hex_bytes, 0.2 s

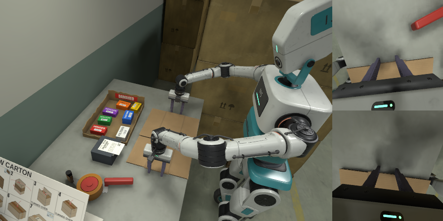R 163 899 1111, 1 100 2, 97 0 -25, 55. L 40 899 622, 0 100 -2, -97 0 24, 55. Base. Camera 911, 6 62 78, 99 -10 0

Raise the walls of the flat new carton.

7B78027C28007E880792A7B87FE7FD800800800919800800800
